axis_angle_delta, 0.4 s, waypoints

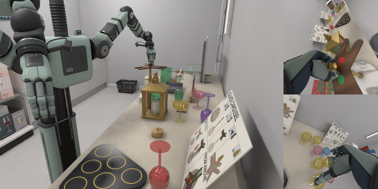R 486 -363 350, 0 0 -100, 87 -50 0, 81, tips 13 -10 103, 18 89 104, 3 90 105, -11 90 102. L 210 564 279, 1 1 -100, -74 67 0, 23, tips 13 -22 104, 20 -57 105, 5 -57 105, -8 -36 47. Base. Camera 881 -579 513, -52 79 -33, 84 54 -1

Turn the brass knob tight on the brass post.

right position: 0.1 0.0 0.0; rotation: 0.62 0.78 -0.07 0.1
left position: 0.2 0.0 -0.1; rotation: -0.01 0.05 -1.00 4.9; gripper: 2.5; thumb: 0.0 0.1 0.0; index: 0.0 -0.1 0.0; middle: 0.0 -0.2 0.0; ring: 0.0 0.0 0.0
base: 0.0 0.0 0.0
